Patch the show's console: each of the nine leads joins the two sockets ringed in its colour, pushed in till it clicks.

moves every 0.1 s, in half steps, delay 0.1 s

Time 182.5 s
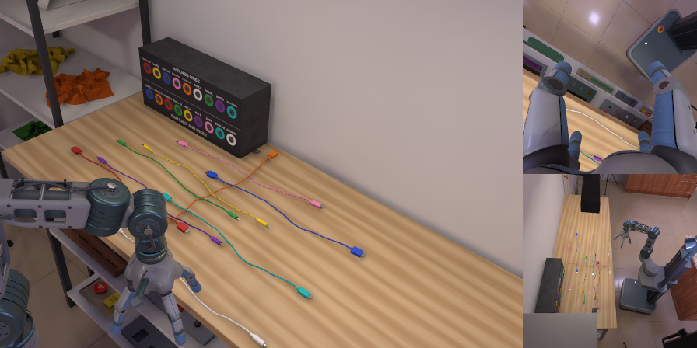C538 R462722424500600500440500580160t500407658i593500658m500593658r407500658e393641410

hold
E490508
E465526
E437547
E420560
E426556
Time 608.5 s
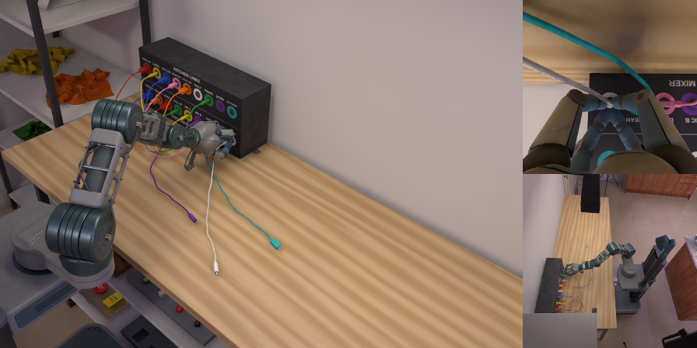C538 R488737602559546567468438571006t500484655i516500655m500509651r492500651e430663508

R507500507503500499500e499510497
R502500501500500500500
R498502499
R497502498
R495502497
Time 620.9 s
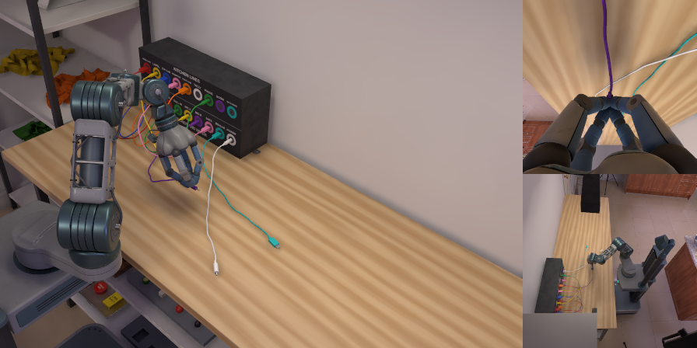C538 R467725536539587471592466520001t500488659i512500660m500508657r490500657e423646498

R490472548500462500500m500474482
R490472548500462500500
R492470547500462500500t500518490i475500485m500481488r519500488
R492472547500462500500t500513493i482500490m500488493r512500493
R494476548500462500500e497498498
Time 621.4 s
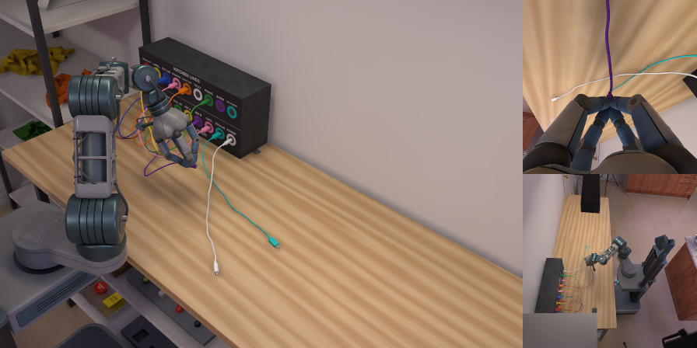C538 R465717549546588486579466550001t500488659i512500660m500508657r490500657e422642498

R496478549500464500500
R498480550501462498500r513500493
R498482553501462498500
R499486551500462500500t500515492i479500488m500485491r516500491
R503490553500462500500m500484491
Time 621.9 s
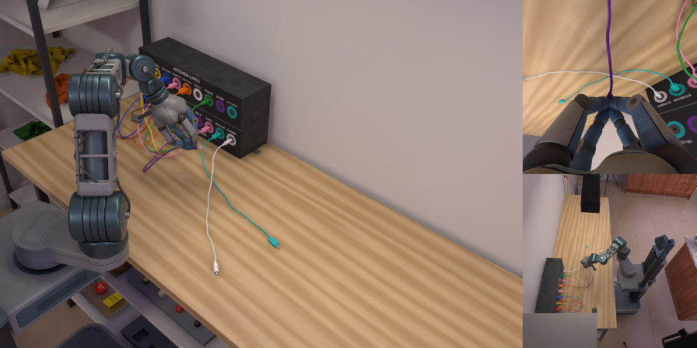C538 R464712563548587503557466575002t500488659i512500660m500508657r489500657e421641498

R504492554500462500500i478500488
R506492555502462501500t500517491i475500486m500481489r519500489
R506494555502462501500t500519489i473500483m500479486r522500486
R506494555502462501500t500521488i470500481m500476484r524500485
R505494557502462501500t500522487i468500479m500474482r526500483
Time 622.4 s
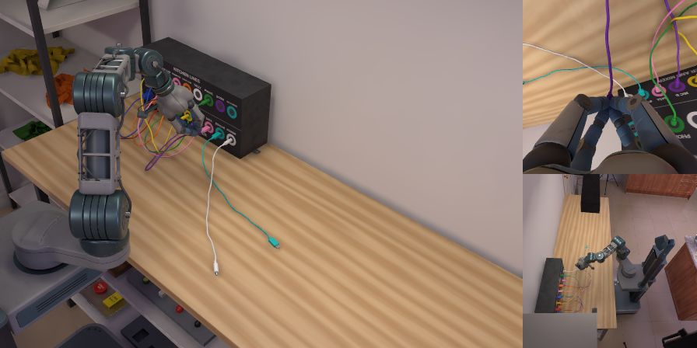C538 R465710578544588519528467590001t500488659i512500660m500508657r490500657e424641500

R507494558503462499500i468500478r526500482
R509494557500462500500
R514494562500462500500
R518496567502466501500e522520530
R526498561502476501500e523526535
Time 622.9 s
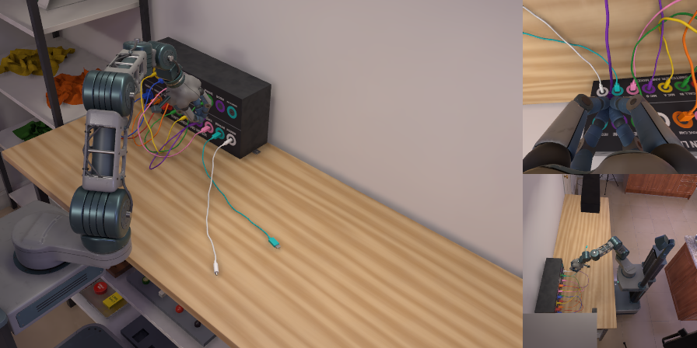C538 R468709595535588533495467594001t500488659i512500660m500508657r490500657e428643505

R531498552502488501500
R527500540501494498500t500520488i471500481m500477485r523500485
R519500526501498498500t500518490i474500484m500480487r520500488
R510498511t500517491i476500486m500482489r518500489
R505498503t500514493i480500489m500486492r514500492
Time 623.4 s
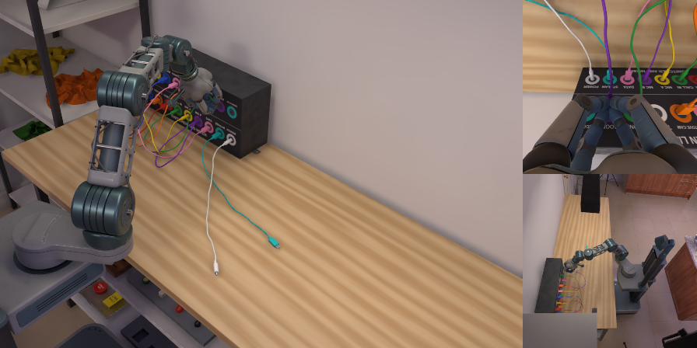C538 R474708606532588536487466593001t500488659i512500660m500508657r490500657e433648514

hold
R500500500
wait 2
Rt500515492i479500488m500485491r516500491
Ri478500488m500484491
Ri478500487m500484490r517500490
Rt500516491i477500487m500483490
Ri477500486m500482489r518500489
R503498507499500502500t500517491i476500486
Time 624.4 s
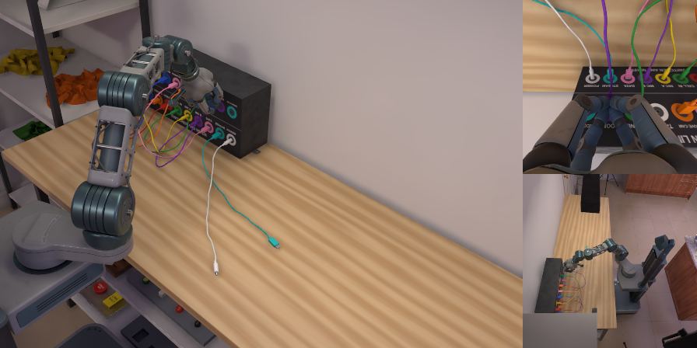C538 R475708606532587536487466593001t500488659i512500660m500508657r490500657e433648514

R507496511498500503500r519500489
R509498512t500517490i475500485m500481488
R508498510497500501500
R509498508500500500500
R508500510503500499500
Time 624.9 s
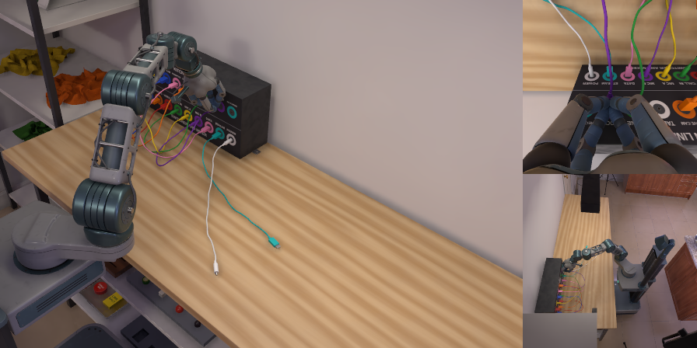C538 R476708609531589535488467594001t500488659i512500660m500508657r490500657e434649518

R507500507504500498500
R506498509505500496500t500518490i474500484m500480487r520500488
Rt500520489i471500482m500478485r523500486
Rt500522487i469500479m500475483r525500483
Rt500523486i468500478m500474482r526500482
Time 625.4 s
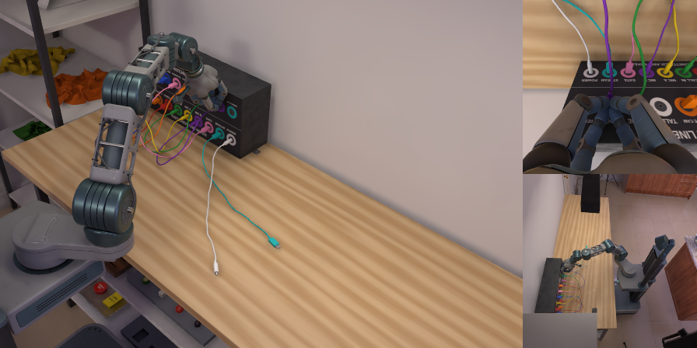C538 R478708610532587537487465593001t500488659i512500660m500508657r490500657e435650518

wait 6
Rt500522487i468500479r526500483
Rt500514490i478500485m500484488r517500488
Rt500499496i497500494m500503497r499500497
Rt500489498i511500497m500516500r486500500
Rt500487499i513500498m500516501r486500501
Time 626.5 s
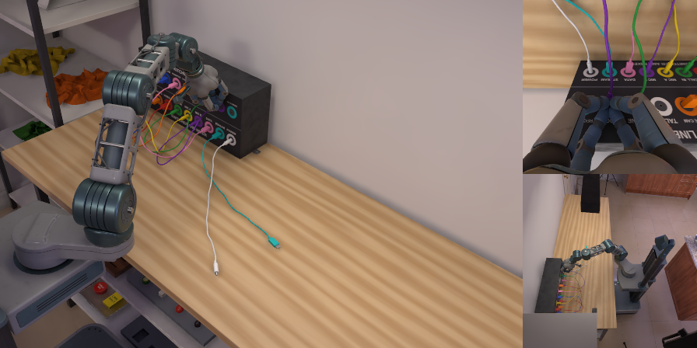C538 R478708610532587537487465593005t500486657i513500658m500510656r488500656e435650518

Rt500489501i512500501m500513502
Rt500496501i506500501r492500502
Rm500507502r493500502
Rm500507502r492500502
R503498502m500508502r492500502
Rr492500502
Rm500508503r492500503
R505496503m500508503r491500503
Rm500509503
R505496503501500498500r491500503
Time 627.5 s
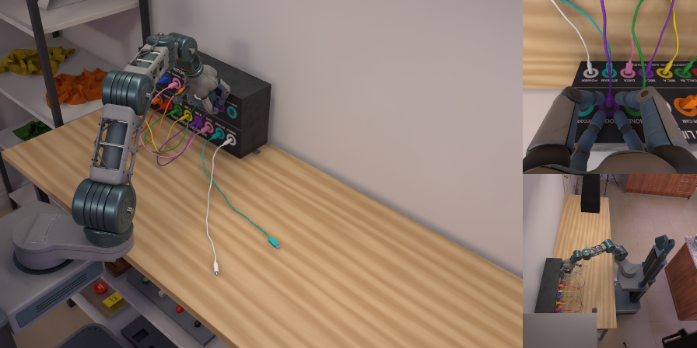C538 R477708610532587537487465593030t500474658i525500657m500523656r477500656e435650518

R505496503505500496500m500509503r490500503
R503498502509500494500m500509503
R503500502513500489500r490500504
R503502502518500485500m500509503
R503504499522500483500m500509503r490500504
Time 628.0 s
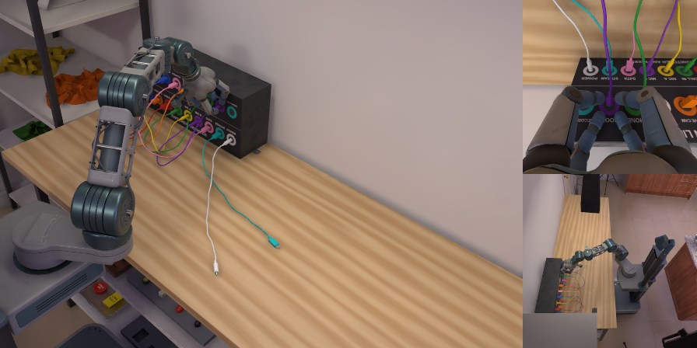C538 R477708610537583542484460591031t500474658i525500657m500525657r475500657e433649515

R503504499524502480500
R501504498525502478500
R501504498527500479500
R499504497523500481500r492500502
R499504497519500484500m500505502
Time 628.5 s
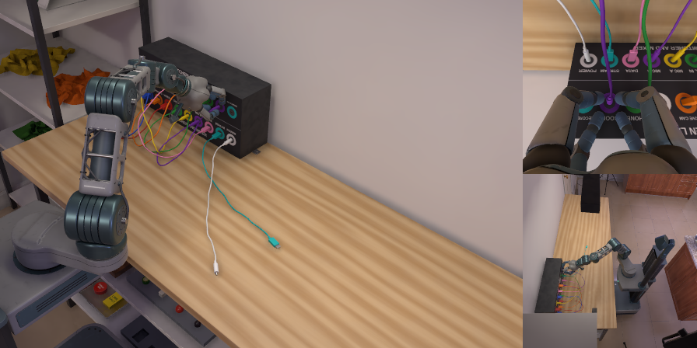C538 R477709609551564558476445580035t500474658i525500657m500528659r472500659e428647506

R500506500515500488500m500503501r495500501
R501504498510500492500m500501500r498500500
R500502500505500496500r499500500
R500502500m500498499r501500499
Rm500495499r503500499
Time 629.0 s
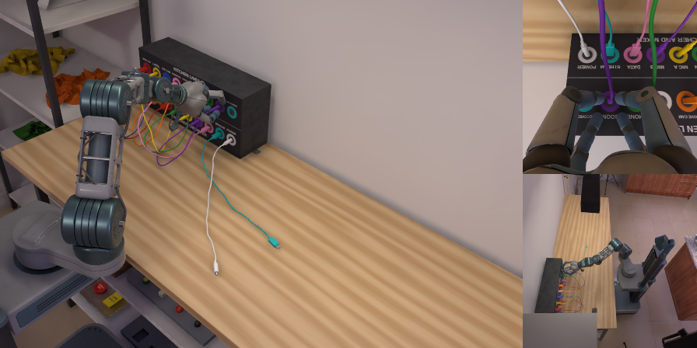C538 R477709609556553564472440575037t500474658i525500657m500531659r469500659e426648504

Rm500495499r504500499
Rm500496499r504500499
Rr504500499
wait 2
R499502502t500506500i494500500m500493500r506500500
Rt500512500i488500500m500487500r512500500
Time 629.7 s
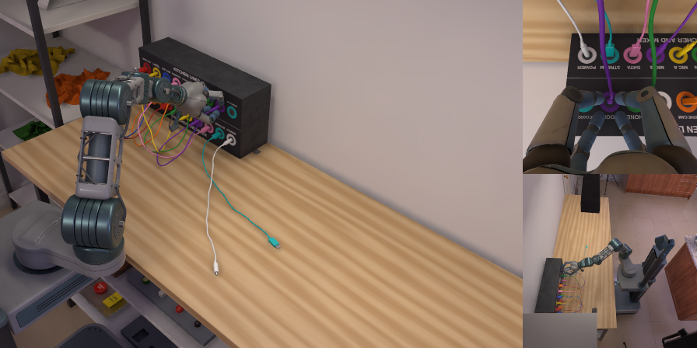C538 R477709609556553564471440575032t500474658i525500657m500525658r475500658e426648504

R500500500t500513500i488500500m500487500r512500500
Rt500502498i497500498m500496497r504500498
Rt500511491i481500487m500484488r516500488
Rt500521484i466500474m500472477r528500477
Rt500526482i461500469m500468473r532500473
